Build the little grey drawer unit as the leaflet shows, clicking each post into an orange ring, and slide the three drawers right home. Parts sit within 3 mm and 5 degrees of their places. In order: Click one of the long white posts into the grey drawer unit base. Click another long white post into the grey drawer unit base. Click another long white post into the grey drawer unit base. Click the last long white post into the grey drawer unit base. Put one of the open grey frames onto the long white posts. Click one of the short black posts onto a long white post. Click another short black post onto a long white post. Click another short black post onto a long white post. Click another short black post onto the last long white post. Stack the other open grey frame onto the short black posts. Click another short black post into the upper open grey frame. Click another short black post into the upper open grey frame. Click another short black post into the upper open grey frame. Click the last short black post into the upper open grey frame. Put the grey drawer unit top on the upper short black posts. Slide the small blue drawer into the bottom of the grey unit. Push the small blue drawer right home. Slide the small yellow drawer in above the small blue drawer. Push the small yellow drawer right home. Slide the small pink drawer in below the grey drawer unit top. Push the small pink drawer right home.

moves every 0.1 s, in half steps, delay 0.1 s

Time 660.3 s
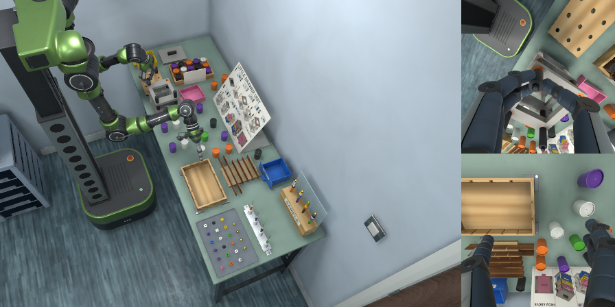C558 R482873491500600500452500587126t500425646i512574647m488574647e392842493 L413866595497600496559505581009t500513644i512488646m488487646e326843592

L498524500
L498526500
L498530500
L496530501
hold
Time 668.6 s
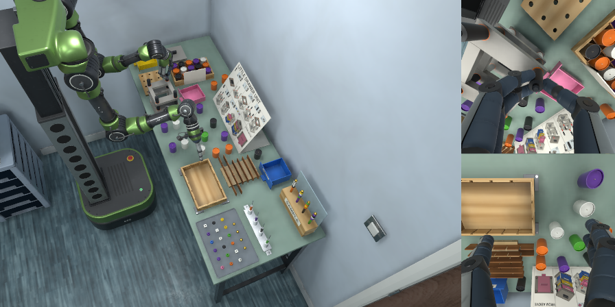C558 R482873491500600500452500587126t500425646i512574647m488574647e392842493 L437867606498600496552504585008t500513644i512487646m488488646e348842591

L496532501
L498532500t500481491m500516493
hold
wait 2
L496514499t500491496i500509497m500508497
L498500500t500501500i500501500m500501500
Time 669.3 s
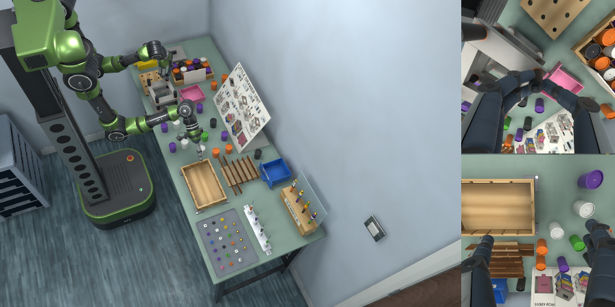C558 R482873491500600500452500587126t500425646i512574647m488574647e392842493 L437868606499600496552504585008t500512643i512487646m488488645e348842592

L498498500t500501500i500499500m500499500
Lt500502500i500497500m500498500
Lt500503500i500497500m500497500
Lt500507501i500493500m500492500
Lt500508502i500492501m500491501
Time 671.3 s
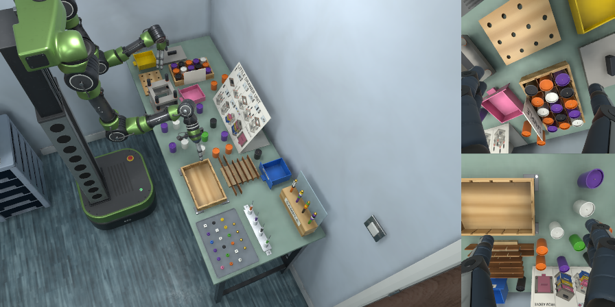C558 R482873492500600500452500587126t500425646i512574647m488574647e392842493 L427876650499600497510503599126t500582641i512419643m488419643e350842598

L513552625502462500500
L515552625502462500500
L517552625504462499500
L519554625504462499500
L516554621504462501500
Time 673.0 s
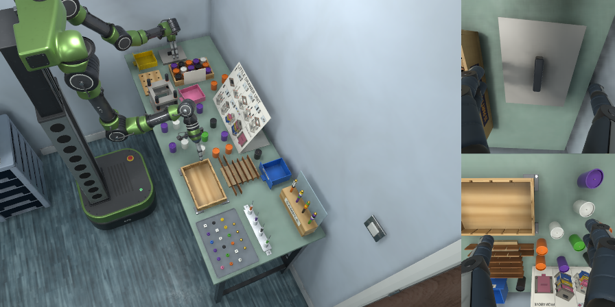C558 R482873492500600500452500587126t500425646i512574647m488574647e392842493 L433901698500600499462501593126t500582641i512419643m488419642e376826627

hold
L497512496
L497528496502500500500
L499542496
L500548498
L498546498502500500500
L498540498t500497502i500505502m500504502
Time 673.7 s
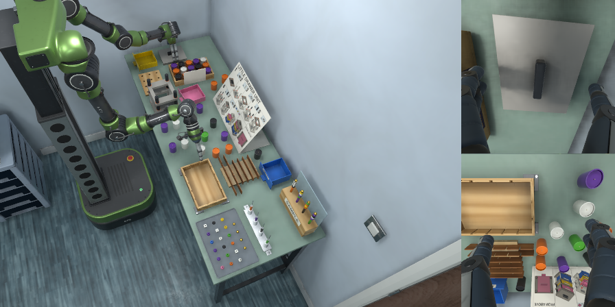C558 R482873492500600500452500587126t500425646i512574647m488574647e392842493 L433907697500600499462500593126t500582641i512419643m488419642e377825628

L498528498t500489504i500512504m500512504
L498516498t500489504
Lt500491502i500508502
Lt500497501i500502501
Lt500480505i500515504m500515504
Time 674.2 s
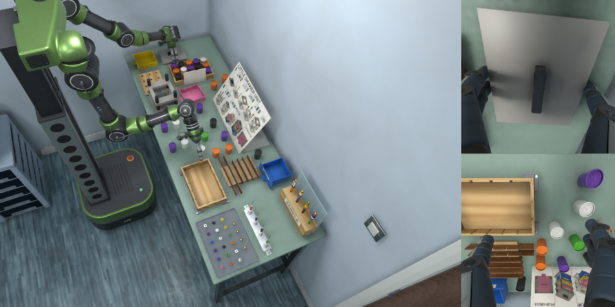C558 R482873492500600500452500587126t500425646i512574647m488574647e392842493 L433913697500600500462500593126t500574644i512428646m488428646e379822630

Lt500461506i500530505m500530505
Lt500446502i500542504m500542504
Lt500448502
L498488498t500448501i500543503m500542503
L498466498m500543503
L498430498500502500500
L498396498500504500500
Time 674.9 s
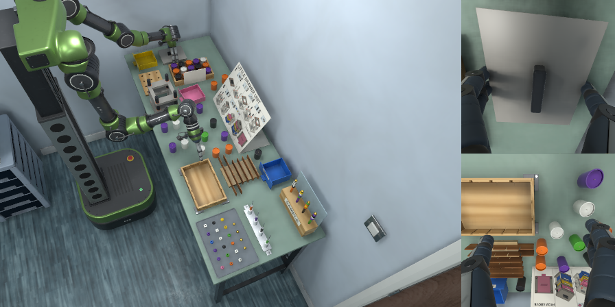C558 R482873492500600500452500587126t500425646i512574647m488574647e392842493 L433912697500600500462500592124t500570645i512429646m488430646e379823629

L497370496500508500500
L497358496500508500500
L497354494500508500500
L498354490500508500500
L498360476500508500500
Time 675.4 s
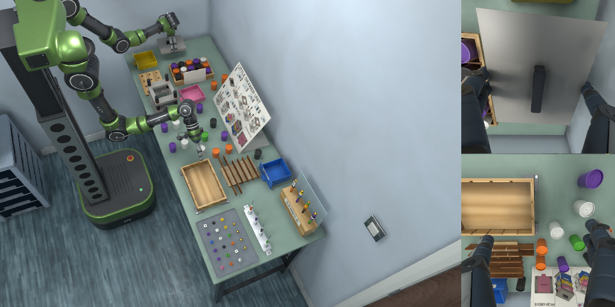C558 R482873492500600500452500587126t500425646i512574647m488574647e392842493 L433890697500600501466499594124t500570645i512429646m488430646e373828624

L497366456498510500500
L497382430498520500500
L495400404498536500500
L496424381500552500500
L494446369500560500500
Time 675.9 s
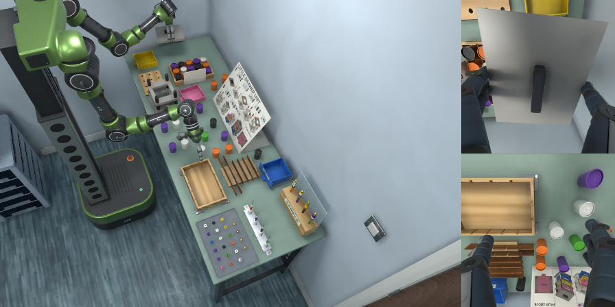C558 R482873492500600500452500587126t500425646i512574647m488574647e392842493 L433861687500600500477500597124t500570645i512429646m488430646e371831620

L495466361500560502500
L494482357498558502500
L496492355498554500500
L496496355498554500500
L496498355498552500500
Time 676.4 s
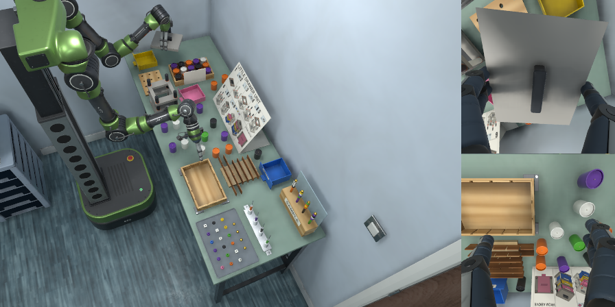C558 R482873492500600500452500587126t500425646i512574647m488574647e392842493 L433854659500600501518499598124t500570645i512429646m488430646e362838606

L496500355498552500500
L494500355498552500500
L496500355498552500500
L494500355498552500500
L496500355498554500500
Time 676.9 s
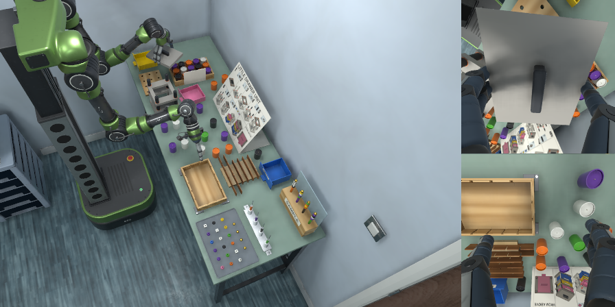C558 R482873491500600500452500587126t500425646i512574647m488574647e392842493 L432854630500600501553500585124t500570645i512429646m488430646e351842596

L496500355498558498500
L496500357498564498500
L494502357498560500500
L495504361498550500500
L495512385498534500500
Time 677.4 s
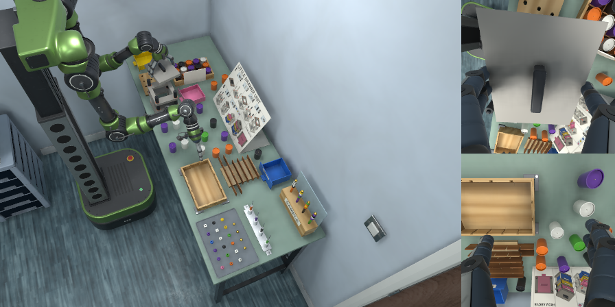C558 R482873491500600500452500587126t500425646i512574647m488574647e392842493 L432854600500600501583500556123t500570645i512429646m488430646e344843591

L496524422
L498528458
L499520482
hold
hold
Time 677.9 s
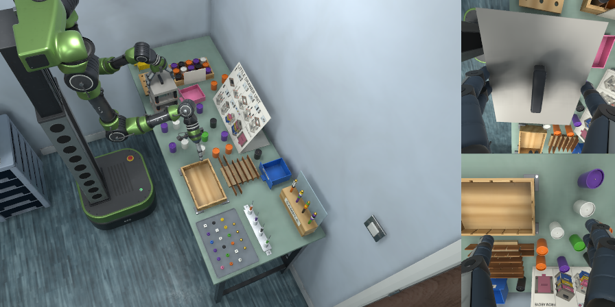C558 R482873491500600500452500587126t500425646i512574647m488574647e392842493 L432858584500600500590500543123t500570645i512429646m488430646e341843590

hold
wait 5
L496502503502502498500
L497504505501502496500
L497510505
L496512503
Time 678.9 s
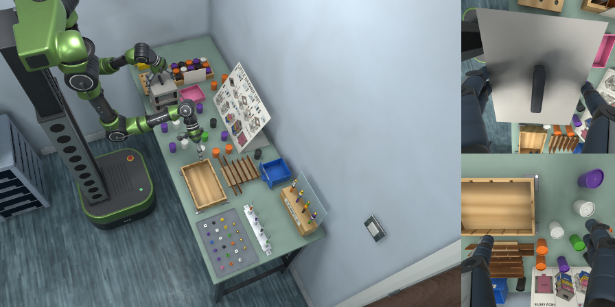C558 R482873491500600500452500587126t500425646i512574647m488574647e392842493 L432859584501600500590499543123t500570645i512429646m488430646e340843590

L498514502
L498514500
L498514500
L496514501
hold
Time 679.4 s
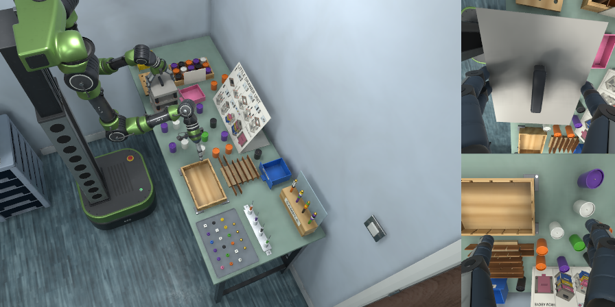C558 R482873491500600500452500587126t500425646i512574647m488574647e392842493 L432862585502600500590498543123t500570645i512429646m488430646e338843590

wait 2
L498500500t500462504i500533505m500533505
Lt500487503i500511503m500511503
L498498500t500501500i500499500m500499500
Lt500502500i500498500m500498500
Lt500502500i500497500m500497500
Lt500503501i500497500m500497500
Lt500510496i500491496m500491496
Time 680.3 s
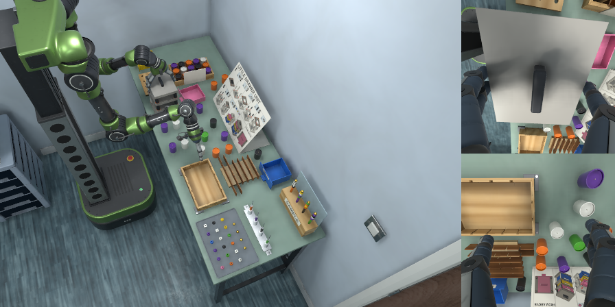C558 R482873491500600500452500587126t500425646i512574647m488574647e392842493 L432862585501600500590499543126t500574644i512426645m488426645e338843591

Lt500508497i500494497m500493497
Lm500496498
L496496501t500501499
L496476501
L497454507t500494503i500504502m500505502
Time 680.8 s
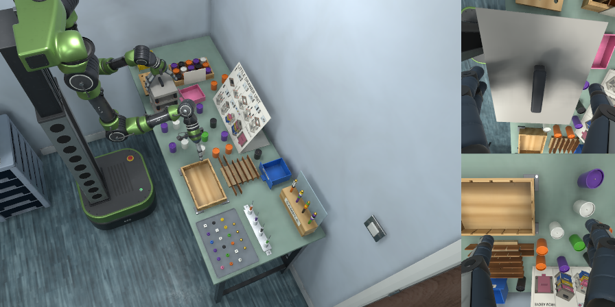C558 R482873491500600500452500587126t500425646i512574647m488574647e392842493 L432862585502600500590498543126t500582641i512419643m488419643e338843591

L494448541500496500500i500505503m500506503
L490458582500492500500t500495503
L486480618500488500500t500497502i500504502m500503502
L482498634500486500500t500497502i500505502m500503502
L479512641502486500500t500499500i500501500m500499499
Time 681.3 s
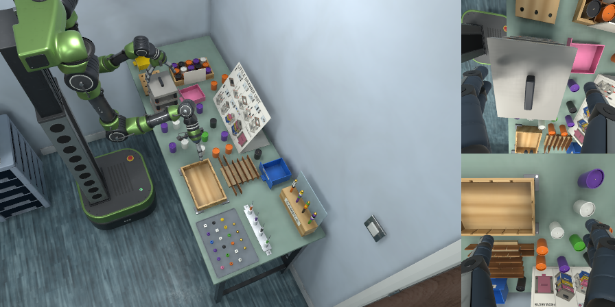C558 R482873491500600500452499587126t500425646i512574647m488574647e392842493 L431854595502600500589498546126t500576645i512424645m488425646e340843591

L479518643502486500500t500489504i500509504m500509503
L481520640502484500500t500498500i500502500m500502500
L482520636502478500500i500501500
L484518624502460500500
L485516612500442500500
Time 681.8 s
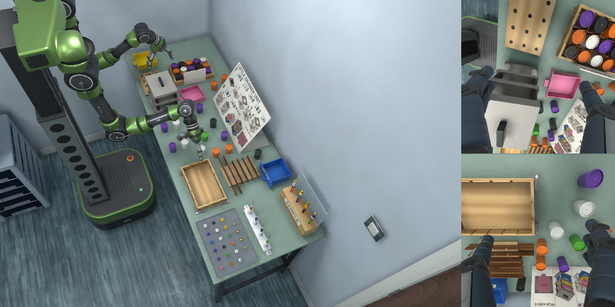C558 R482873491500600500452500587126t500425646i512574647m488574647e392842493 L427858624502600500583499555125t500571646i512429647m488429647e339843593

L487514601500428500500
L486514597500420502500
L488512595502418502500
L488514593502418502500
L488514591502418500500
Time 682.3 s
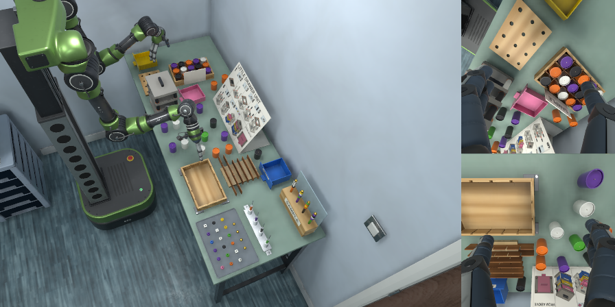C558 R482873492500600500452500587126t500425646i512574647m488574647e392842493 L425861646501600500548500588126t500573646i512429647m488428646e345843597

L489514587502418500500
L488514579500418500500
L489516573500422502500
L489524573500432502500
L491534572502446502500
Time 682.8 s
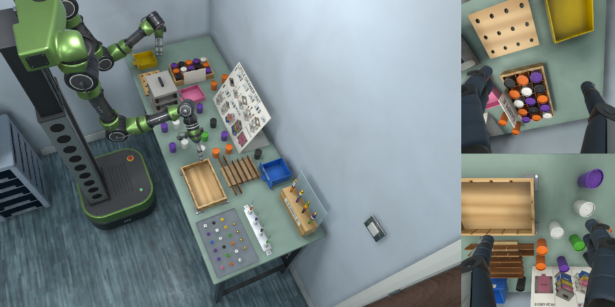C558 R482873492500600500452500587126t500425646i512574647m488574647e392842493 L423865663500600500492500600126t500573646i512429647m488428646e355840604

L492544556502466500500
L493546535
L495536517
hold
L498506500500500500500
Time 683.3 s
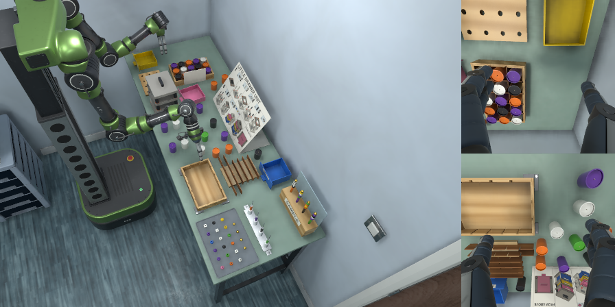C558 R482873492500600500452500587126t500425646i512574647m488574647e392842493 L421873674500600500467500595126t500573646i512429647m488428646e359838609

hold
hold
hold
B500497499
B502491497
B503484495
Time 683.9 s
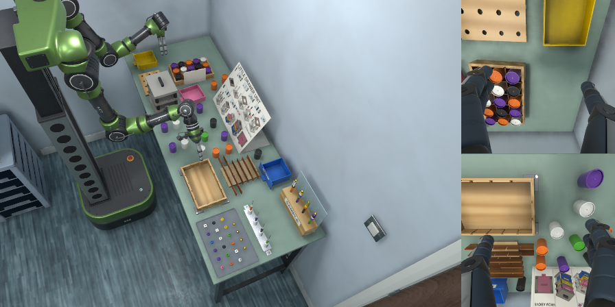C558 R482873491500600500452500588126t500425646i512574647m488574647e392842492 L422874674500600500467500595126t500573646i512429647m488428646e359838608

B504478493
B506472491
B507467489
B508462487
B508457485
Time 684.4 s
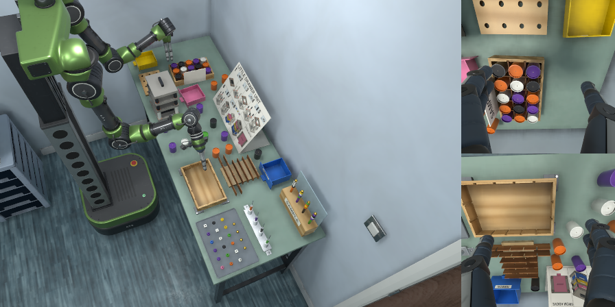C558 R489873476500600500454500589126t500425646i512574647m488574647e399842480 L433874660500600500470500596126t500573646i512429647m488428646e369838597

B509452483
B510447482
B511443481
B512440480
L499498496 B512437478
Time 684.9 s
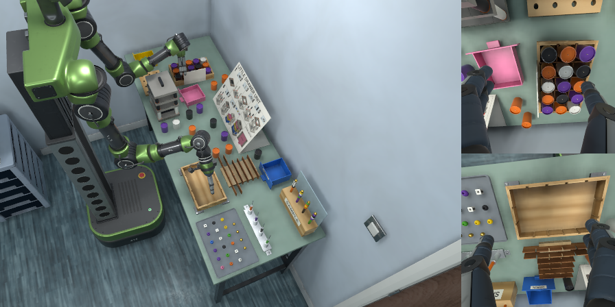C558 R500873443500600500460500592126t500425646i512574647m488574647e411842453 L457874631500600500477500597126t500573646i512429647m488428646e389838572

B513434478
B513432477
B513431477
B513430476
B513430476
